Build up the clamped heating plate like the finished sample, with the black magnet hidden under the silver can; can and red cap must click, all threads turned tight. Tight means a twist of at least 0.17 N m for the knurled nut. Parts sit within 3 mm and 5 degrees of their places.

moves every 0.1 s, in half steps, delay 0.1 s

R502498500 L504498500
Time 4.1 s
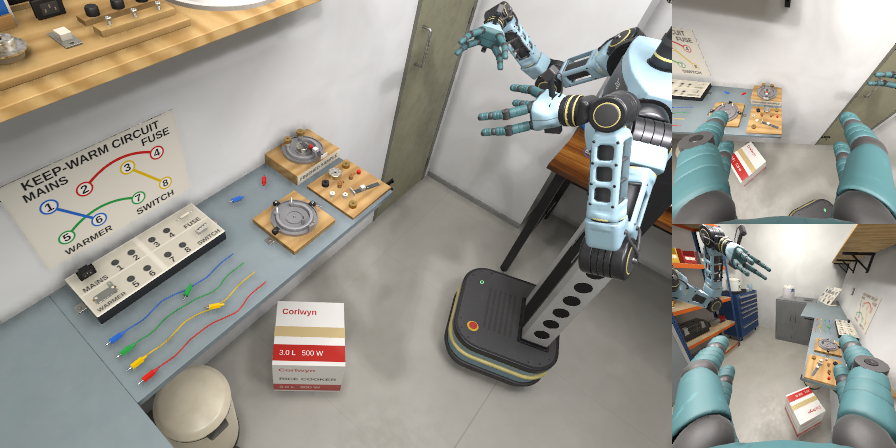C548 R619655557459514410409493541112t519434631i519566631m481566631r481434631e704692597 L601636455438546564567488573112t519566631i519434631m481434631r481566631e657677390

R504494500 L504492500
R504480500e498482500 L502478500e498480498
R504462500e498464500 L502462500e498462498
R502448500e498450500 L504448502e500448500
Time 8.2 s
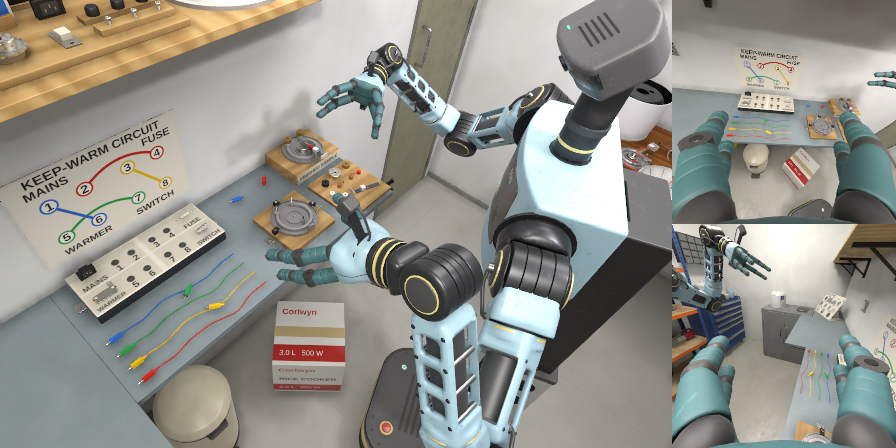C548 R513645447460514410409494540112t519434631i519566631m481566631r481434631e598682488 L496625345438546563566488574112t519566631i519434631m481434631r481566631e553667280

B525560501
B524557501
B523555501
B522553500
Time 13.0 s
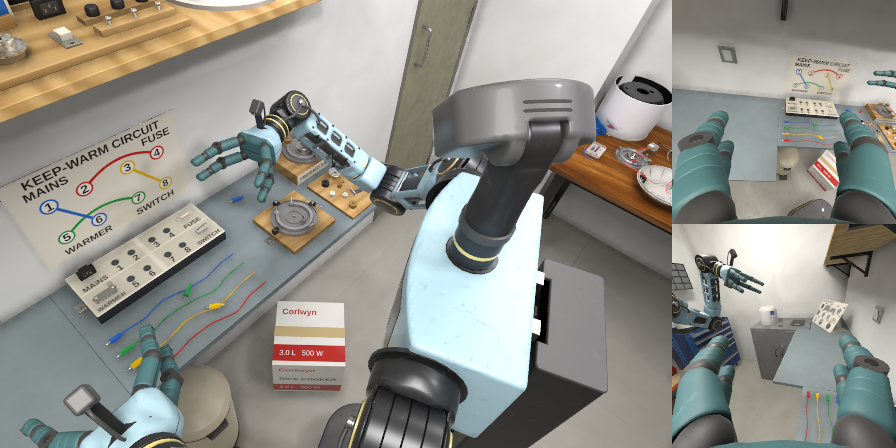C548 R463641397456502410411515544112t519434631i519566631m481566631r481434631e549684435 L448625293438546563566488574112t519566631i519434631m481434631r481566631e504667229

R480458542415516443500
R478458555400514435500
R477460573387508431500
R477466592373504427500
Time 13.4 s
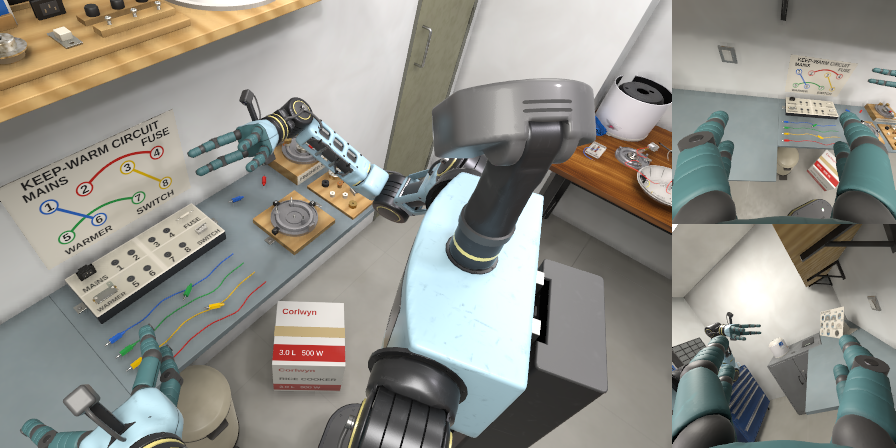C548 R459634404445477420428561532112t519434631i519566631m481566631r481434631e552687431 L448625293438546563566488574112t519566631i519434631m481434631r481566631e504667229

R478476612359498425500
R481490633345492427500
R486508652330484431500e536530461
R494532669317480439500e537530455
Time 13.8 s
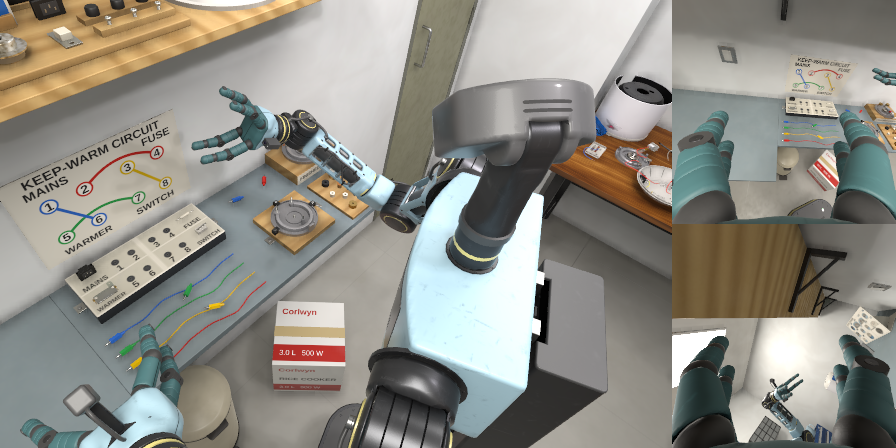C548 R454630422430451448461587470112t519434631i519566631m481566631r481434631e558692427 L448625293438546563566488574112t519566631i519434631m481434631r481566631e504667229

R504560682307476450500e539530451
R517590690297476464500e543528452
R532620695291478480500e544526450
R549646691288484496500e544522450
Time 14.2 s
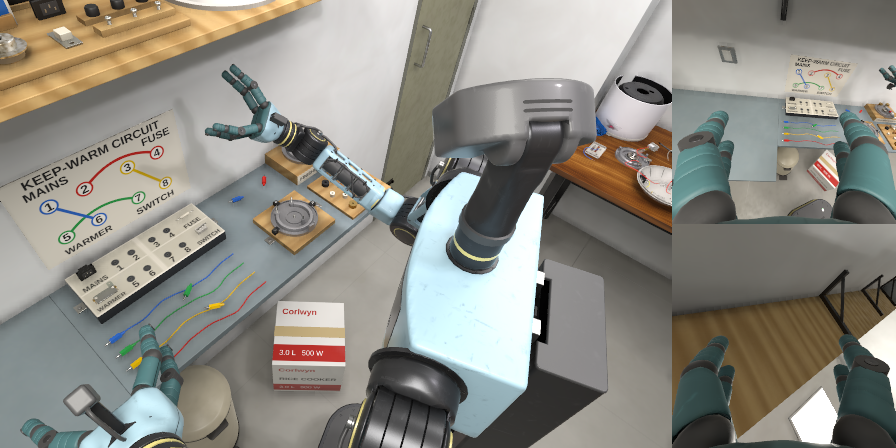C548 R454639452418443498488520403112t519434631i519566631m481566631r481434631e565696420 L448625293438546563566488574112t519566631i519434631m481434631r481566631e504667229

R568668684290494512500e542520449
R586682670296506527500e537516453
R605688655306522541500e533514456
R622686637321540551500e524510459
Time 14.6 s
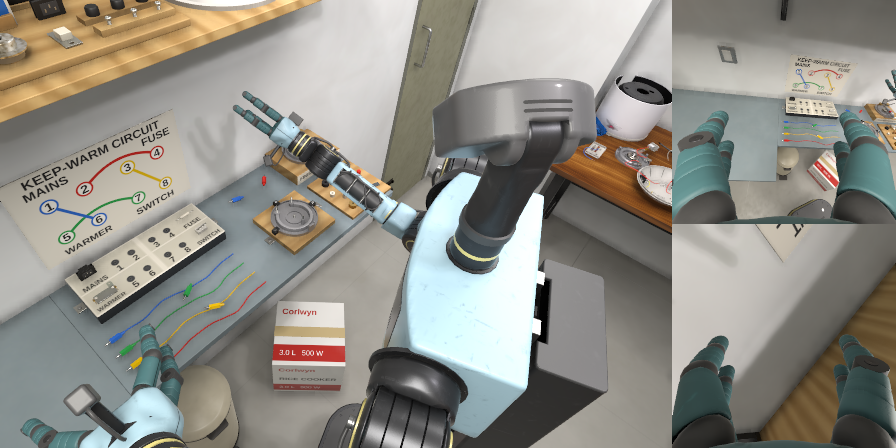C548 R464665483419468550496419442112t519434631i519566631m481566631r481434631e571699413 L448625293438546563566488574112t519566631i519434631m481434631r481566631e504667229

R638676619338556559500e518508462
R653662603355572566500e511506467
R664644584375584569500e504506470
R670626565395594572500e498506473
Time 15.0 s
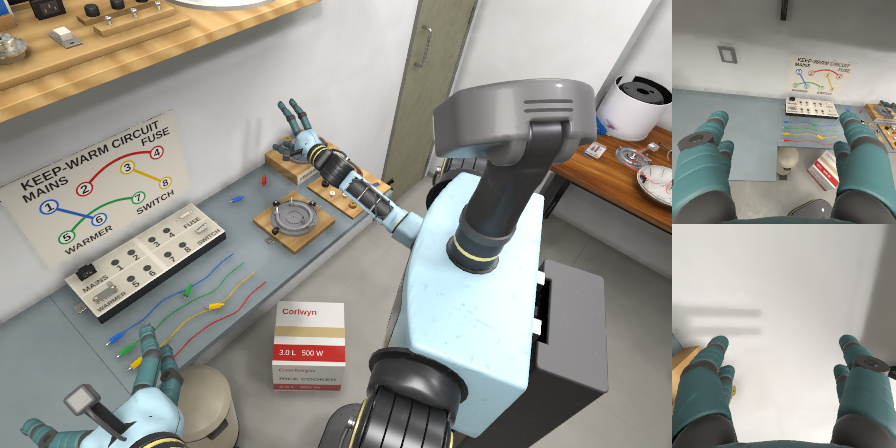C548 R486694503443508582523406525112t519434631i519566631m481566631r481434631e575700407 L448625293438546563566488574112t519566631i519434631m481434631r481566631e504666229

R671608547415602572500e493504477
R668592528433606571500e489504478
R656574511448606567500e483504481
R638558494460604565500e474504482
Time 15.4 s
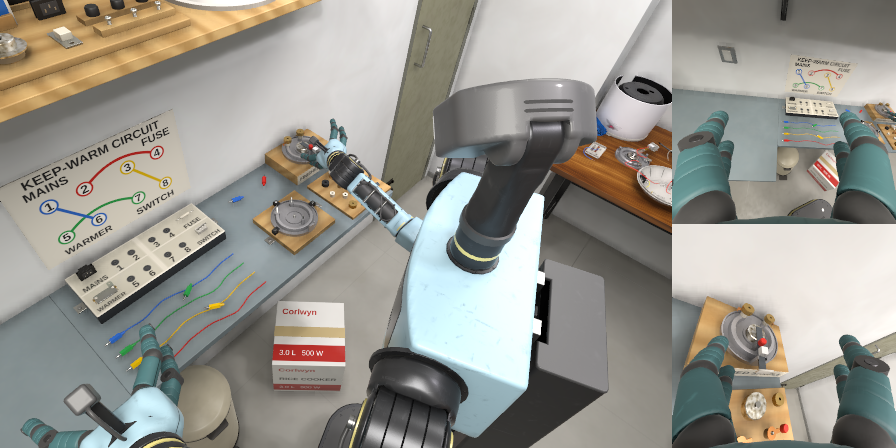C548 R513712511482536592573442537112t519434631i519566631m481566631r481434631e574700404 L448625293438546563566488574112t519566631i519434631m481434631r481566631e504666229

R614544480471600562500e464504483
R577528469479594560500e444502480
R528506464486580557500
R481488463491558547500
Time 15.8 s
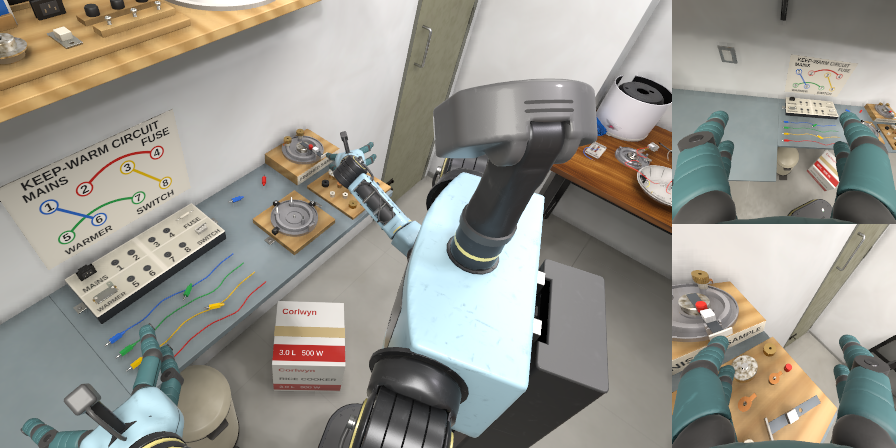C548 R531720508515551585597477497112t519434631i519566631m481566631r481434631e567701400 L448625293438546563566488574112t519566631i519434631m481434631r481566631e504666229

R452476469497536538500e416490482
R445472478498520526500e429490486
R454474485499510518500e447490488
R471482492e467492493
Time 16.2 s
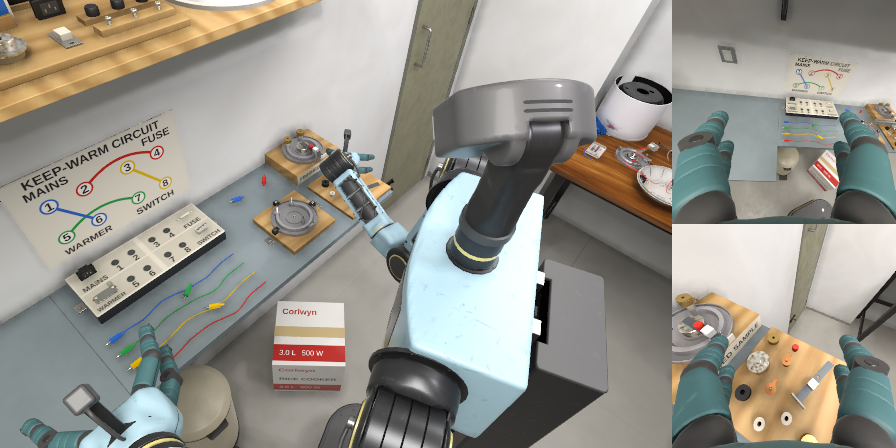C548 R525717503521557579597497477112t519434631i519566631m481566631r481434631e556700398 L448625293438546563566488574112t519566631i519434631m481434631r481566631e504666229

hold
R496496499
R500498500500500502500
hold
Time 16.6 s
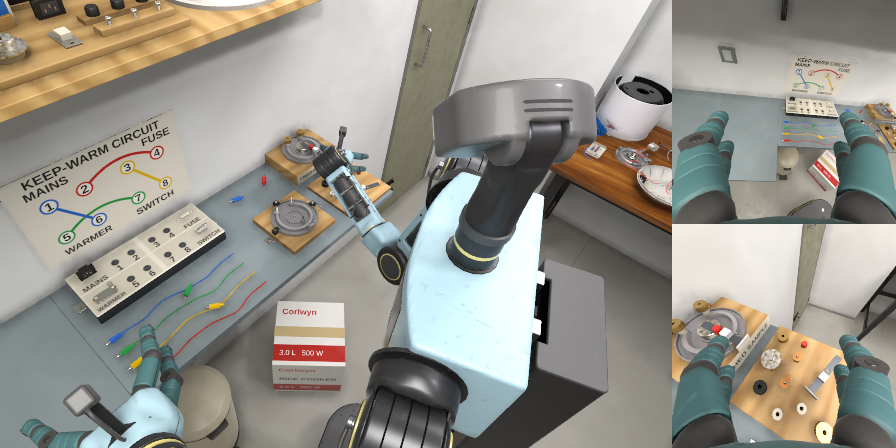C548 R522715502520558579597500476112t519434631i519566631m481566631r481434631e554699397 L448625293438546563566488574112t519566631i519434631m481434631r481566631e504667229

hold
hold
R502500500
hold
R504500501
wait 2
R504498501t500501500i500499500m500499500r500501500
R502490502t500512500i500488500m500488500r500512500
R498482502
R490484503t500511500i500489500m500489500r500511500
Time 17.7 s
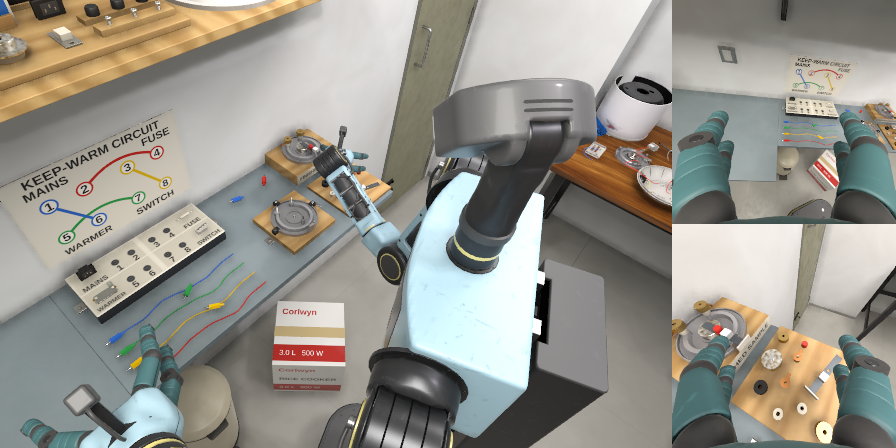C548 R522715502520558579597500476104t519440632i519561632m481561632r481439632e553699397 L448625293438546563566488574112t519566631i519434631m481434631r481566631e504666229

R481492503t500511499i500490499m500490499r500510499
R477504505t500511500i500489500m500489500r500511500
R475510504t500511500i500489500m500489500r500511500
R475516504t500512500i500488500m500488500r500512500
